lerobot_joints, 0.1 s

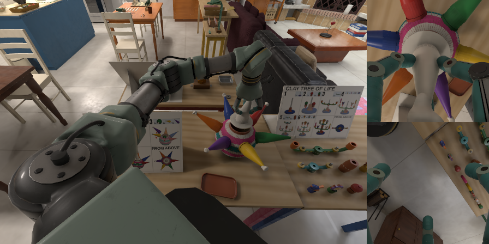R joints 122 23 -119 64 -93 111 -158, 593 -205 464, -1 0 -100, 91 -41 -1, 110, tips 0 -63 147, 55 31 147, -54 31 147. L joints 79 33 -71 81 -140 109 -76, 621 193 274, 18 -10 -98, 5 -99 11, 33, tips 0 22 146, 24 -13 146, -21 -12 146. Torso joints 446. Base. Head 43 47. Camera 86 54 721, 50 46 -73, 68 -73 0
{"right_j1.pos": 122.2, "right_j2.pos": 23.2, "right_j3.pos": -118.8, "right_j4.pos": 63.8, "right_j5.pos": -93.4, "right_j6.pos": 110.9, "right_j7.pos": -158.5, "right_grip.pos": 77, "right_thumb_x.pos": 0.0, "right_thumb_y.pos": -63.1, "right_thumb_z.pos": 146.6, "right_index_x.pos": 54.8, "right_index_y.pos": 31.0, "right_index_z.pos": 146.9, "right_middle_x.pos": -54.1, "right_middle_y.pos": 31.2, "right_middle_z.pos": 146.8, "left_j1.pos": 79.3, "left_j2.pos": 32.8, "left_j3.pos": -71.2, "left_j4.pos": 81.1, "left_j5.pos": -140.0, "left_j6.pos": 109.0, "left_j7.pos": -76.2, "left_grip.pos": 23, "left_thumb_x.pos": 0.0, "left_thumb_y.pos": 22.0, "left_thumb_z.pos": 146.1, "left_index_x.pos": 23.9, "left_index_y.pos": -13.3, "left_index_z.pos": 146.0, "left_middle_x.pos": -20.5, "left_middle_y.pos": -12.1, "left_middle_z.pos": 146.2, "t1.pos": 445.6, "forward.pos": 0.0, "left.pos": 0.0, "turn_left.pos": 0.0, "pan.pos": 42.9, "tilt.pos": 46.9}

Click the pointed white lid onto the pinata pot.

{"right_j1.pos": 122.2, "right_j2.pos": 23.2, "right_j3.pos": -118.8, "right_j4.pos": 63.8, "right_j5.pos": -93.4, "right_j6.pos": 110.9, "right_j7.pos": -158.5, "right_grip.pos": 78, "right_thumb_x.pos": 0.0, "right_thumb_y.pos": -63.7, "right_thumb_z.pos": 146.5, "right_index_x.pos": 54.7, "right_index_y.pos": 30.8, "right_index_z.pos": 146.8, "right_middle_x.pos": -54.5, "right_middle_y.pos": 30.8, "right_middle_z.pos": 146.7, "left_j1.pos": 76.8, "left_j2.pos": 33.2, "left_j3.pos": -70.5, "left_j4.pos": 82.2, "left_j5.pos": -140.6, "left_j6.pos": 106.5, "left_j7.pos": -74.6, "left_grip.pos": 13, "left_thumb_x.pos": 0.0, "left_thumb_y.pos": 2.9, "left_thumb_z.pos": 137.1, "left_index_x.pos": 1.4, "left_index_y.pos": 2.1, "left_index_z.pos": 132.9, "left_middle_x.pos": 2.7, "left_middle_y.pos": 1.3, "left_middle_z.pos": 132.5, "t1.pos": 445.6, "forward.pos": 0.0, "left.pos": 0.0, "turn_left.pos": 0.0, "pan.pos": 42.9, "tilt.pos": 46.9}
